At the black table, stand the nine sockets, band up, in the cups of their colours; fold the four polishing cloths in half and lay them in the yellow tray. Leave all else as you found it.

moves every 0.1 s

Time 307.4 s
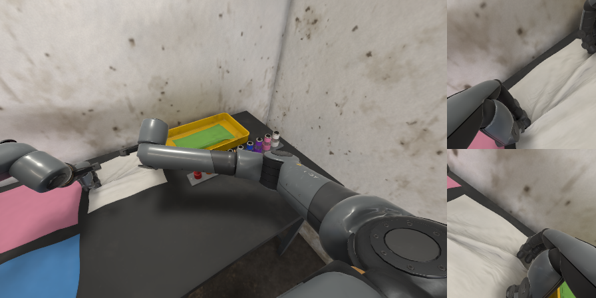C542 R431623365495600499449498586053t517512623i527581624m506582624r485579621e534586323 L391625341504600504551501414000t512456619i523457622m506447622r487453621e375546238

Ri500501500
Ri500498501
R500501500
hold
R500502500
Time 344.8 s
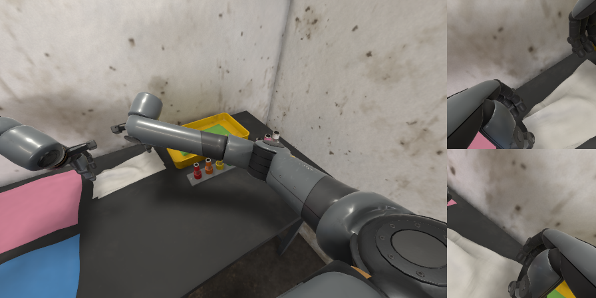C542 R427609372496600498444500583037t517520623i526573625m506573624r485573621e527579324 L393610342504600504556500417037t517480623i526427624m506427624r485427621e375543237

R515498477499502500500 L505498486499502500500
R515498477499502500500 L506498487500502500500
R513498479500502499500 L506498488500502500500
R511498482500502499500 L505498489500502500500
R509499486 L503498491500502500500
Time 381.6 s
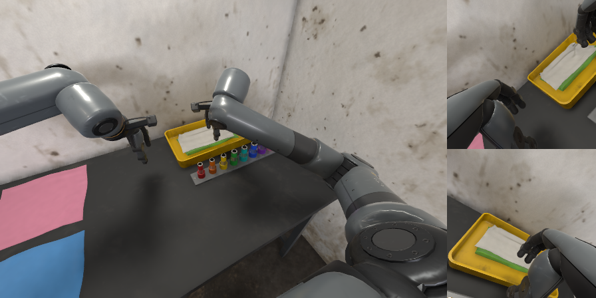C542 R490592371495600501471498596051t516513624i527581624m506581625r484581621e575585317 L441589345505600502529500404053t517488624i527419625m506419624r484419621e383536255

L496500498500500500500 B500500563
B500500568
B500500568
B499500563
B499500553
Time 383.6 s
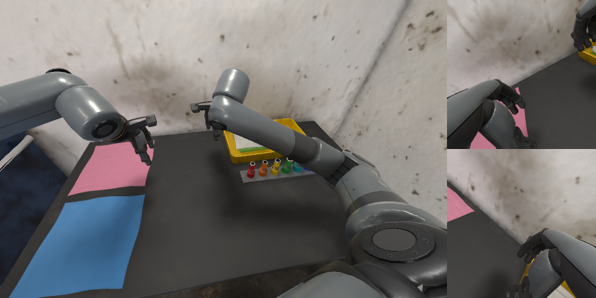C542 R490592371496600501471498596051t516513624i527581624m506581625r484581621e576584318 L445590344514599501530497405053t517488624i527419625m506419624r484419621e383538255

L526504492498495479500
L531502490497494474500e495513495
L535499489496492470500e495512494
L537494488494489465500
R501500500 L538488488492486461500
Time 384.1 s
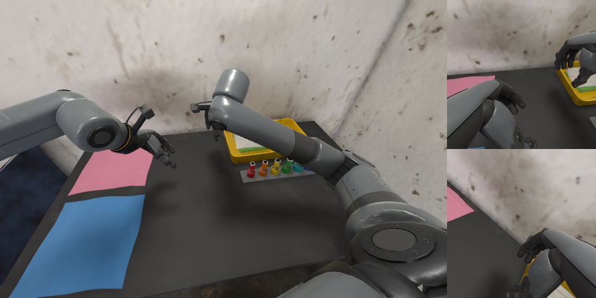C542 R490592371496600501471498596051t516513624i527581624m506581625r484581621e576584318 L461590339554584500536477409053t517488624i527419625m506419624r484419621e381545252

L536481489489484457500
L531474490486482453500e493521487
L523467493483480450500
L513462497479477447500
L501460502475475443500
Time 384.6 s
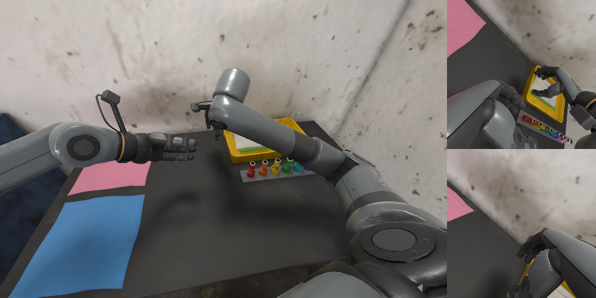C542 R490592371496600501471498596051t516513624i527581624m506581625r484581621e576584318 L479571335598508518517424438053t517488624i527419625m506419624r484419621e377557245

L486461507472474441500
L471465512468473438500
L457474515465472435500
L444488517463471433500
L433505515462471432500
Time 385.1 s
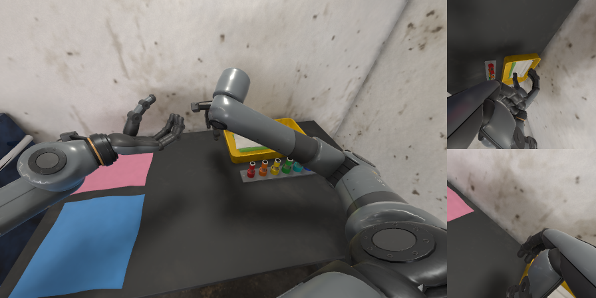C542 R490592371496600501471498596051t516513624i527581624m506581625r484581621e576584318 L460554343539449576438424481053t517488624i527419625m506419624r484419621e375569232

L427523510462470431500
L425540502462468430500
L430534497473467444500
L438513494487466467500e503510483
L444497491493467484500e503507493
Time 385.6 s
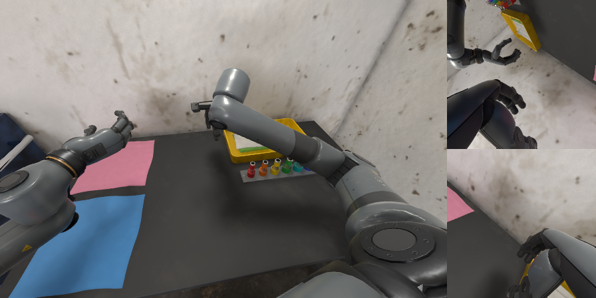C542 R490592371496600501471498596051t516513624i527581624m506581625r484581621e576584318 L419568346454501589411499454053t517488624i527419625m506419624r484419621e376578217

L448497484493468490500e502505495
L450501477491468491500e501504496
L452505469490469492500e502503496
L457508463488470493500e501503496
L460506459487470491500e500502497
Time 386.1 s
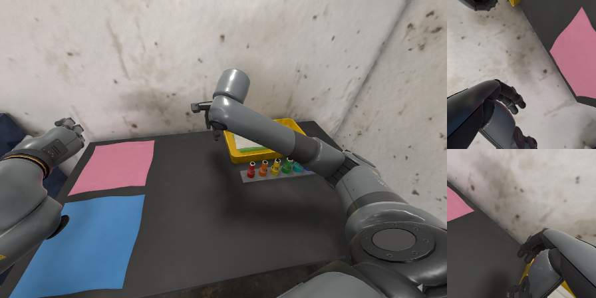C542 R490592371496600501471498596051t516513624i527581624m506581625r484581621e576584318 L392571331417526549449500414053t517488624i527419625m506419624r484419621e376580213

L459498456487471487500e500500499
L462493454487474483500e500499498
L470500457488479479500e500498493
L480519468492487476500e501497481
L487533478497492474500e502495469
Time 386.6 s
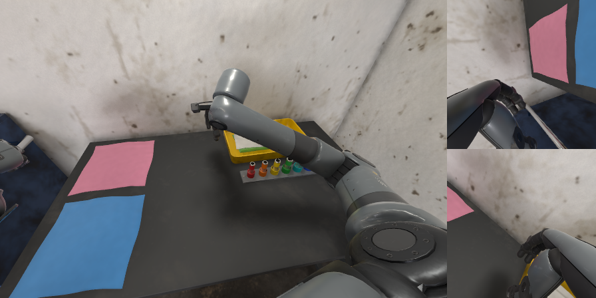C542 R490592371496600501471498596051t516513624i527581624m506581625r484581621e576584318 L375574309418557508484490402053t517488624i527419625m506419624r484419621e377580208

L492535483500494474500e504495466
R499499500 L496531484501493474500e504491468
L500526485502493476500e504489470
L502521486502493478500e504488473
R501500500 L504517487502493479500e505489477
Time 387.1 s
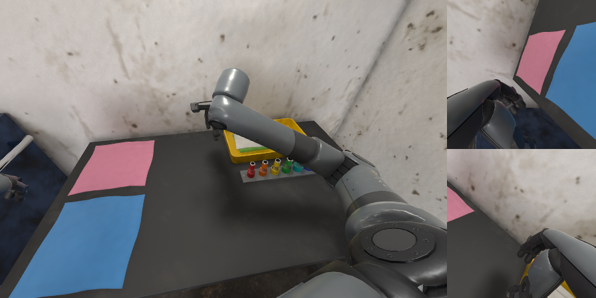C542 R490592371496600501471498596051t516513624i527581624m506581625r484581621e576584318 L374592299456590500494497400053t517488624i527419625m506419624r484419621e379575191

L505513488502493480500e505489480
L506510490502493482500e504487482
L506508492501493484500e503487485
L506506493501494486500e503488488
L506504494501495488500e503490489
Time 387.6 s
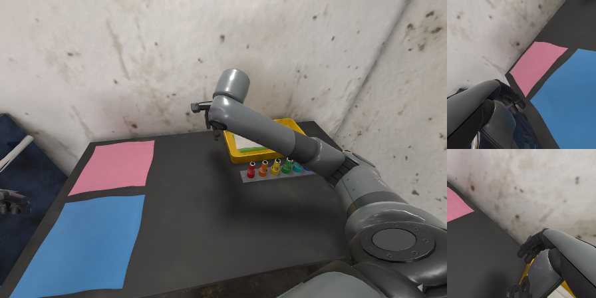C542 R490592371496600501471498596051t516513624i527581624m506581625r484581621e576584318 L378598294484599499505500400053t517488624i527419625m506419624r484419621e381569182

L505503494501495490500e503492491
L504501496501496492500e502492494
L503501497501497493500e502494494
L502501498500498495500
hold
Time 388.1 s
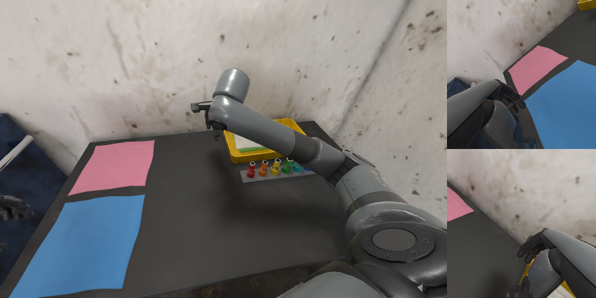C542 R490592371496600501471498596051t516513624i527581624m506581625r484581621e576584318 L381599292502600500512500401053t517488624i527419625m506419624r484419621e382565179

L501500500500499499500
hold
hold
hold
R494501493t501502500i500499500m500499500r500498500 Lt500499499i500501500r500502500
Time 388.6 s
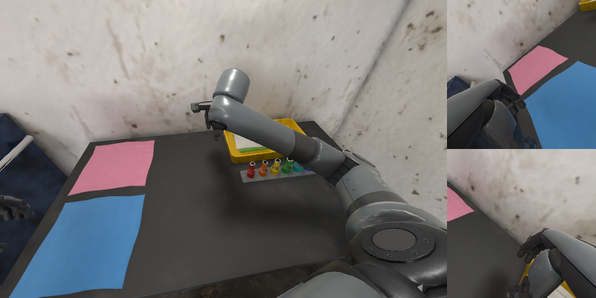C542 R490592371496600501471498596051t516513624i527581624m506581625r484581621e576584318 L381599292502600500513500401053t517488624i527419625m506419624r484419621e382565179

R488503486500501500500t501506499i500497500m500498499 L500501500t500492499i500504500m500502500
R481505478500502499500t500502500i500499500m500499500 Lt500498500i500501500m500501500
R477506473500502499500t500499500i500499500m500499500 L500502500500500501500t500492500i500505500m500503500
R471507467500502499500 L500503501t500502500i500500501m500501500
R468508463500503499500 L500503501t500502500i500499500
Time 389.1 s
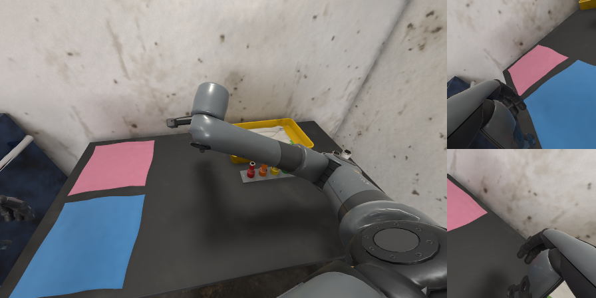C542 R478595357497600501474498597048t517515623i526579624m506579625r485579621e568587320 L381600292501600500513500401044t517483623i526422625m506421624r485420621e382565179

R466508461500503499500 L500503500i500498500
R466508461500503500500 L500503500501500500500
R467508461500503500500 L501503500
R467509460499503499500 L501503501
R467508460499503499500e464496504 L501503501500501501500
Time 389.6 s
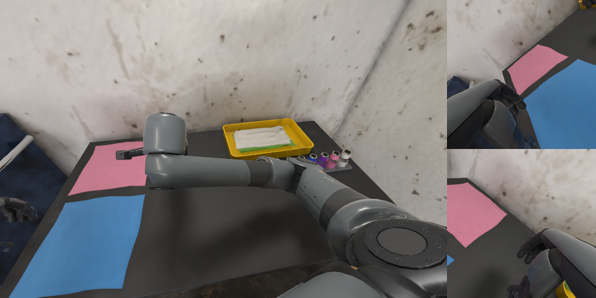C542 R460599336498600501480498598048t517514623i526579624m506579625r485579621e550591321 L381602293501600501513501401048t517485624i526421625m506421624r485420621e382566179

R466507461500502499500e466485508 L500503501
R466507462500502500500e467472512 L500504501
R466508461500503500500e465465512 L500504501
R467508462500503500500e461466507 L501504500
R469508463499502500500e461472501 L501505500501500501500
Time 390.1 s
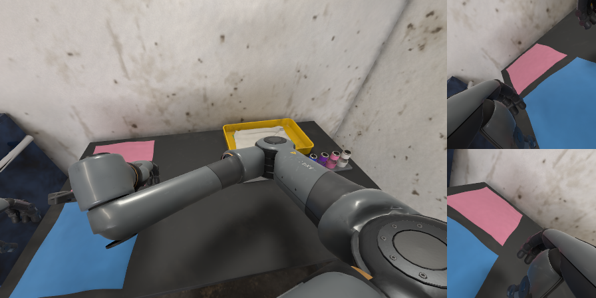C542 R442604315499600502485497599048t517514623i526579624m506579625r485579621e530577326 L382604293500600501512501401048t517485624i526421625m506421624r485420621e382565179

R471512465499502500500e462480495 L500509500
R474517469499502500500e467483493 L500512500
R480522476e475480495 L501520500
R486525484e483482497 L502526501
R491524489e487486497 L502527501
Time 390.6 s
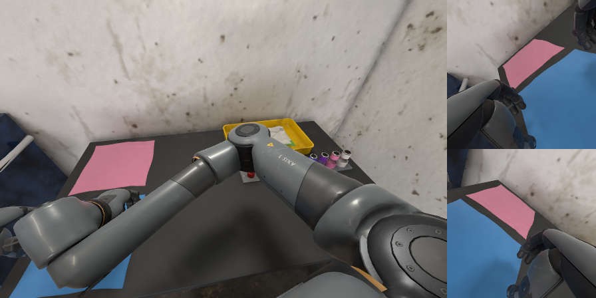C542 R432614303500600502487498599048t517514623i526579624m506579625r485579621e514567324 L382613293500600502512502401048t517485624i526421625m506421624r485420621e383567178

R493522490e488490496 L501525500
R495518493e490493496 L500519500
R496513494e493495497 L501514500
R497506497 L500508499
hold
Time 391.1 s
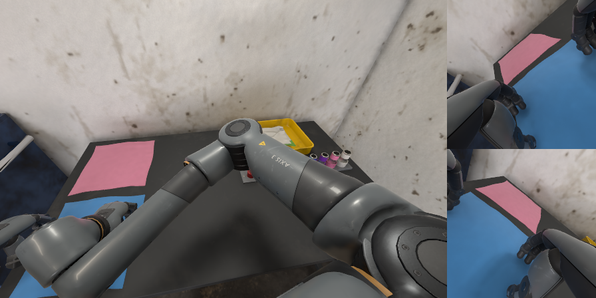C542 R429622299499600501487499599048t517514623i526579624m506579625r485579621e510563322 L382622293500600502512502401048t517485624i526421625m506421624r485420621e383570178

hold
R501500500 L501499500
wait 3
L500499501
R501500501
L500500500
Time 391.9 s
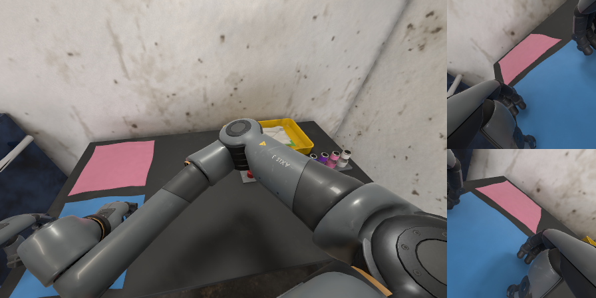C542 R429622299499600501487499599048t517514623i526579624m506579625r485579621e510563322 L382622293500600502512502401048t517485624i526421625m506421624r485420621e383570178

hold
hold
R500501500 L500501501
R500505500 L500504503
R500507500 L500506504
R500505500 L500504502
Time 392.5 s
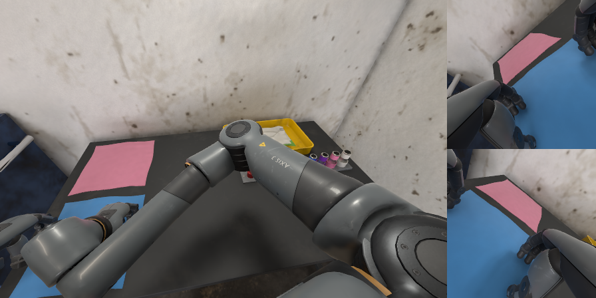C542 R429624299499600501487499599048t517514623i526579624m506579625r485579621e510564322 L382624294500600502512502401048t517485624i526421625m506421624r485420621e383570179

R500503500 L501503501
R500503499 L501502500
R500503499 L500502500
R500503501 L500503500
R500503501
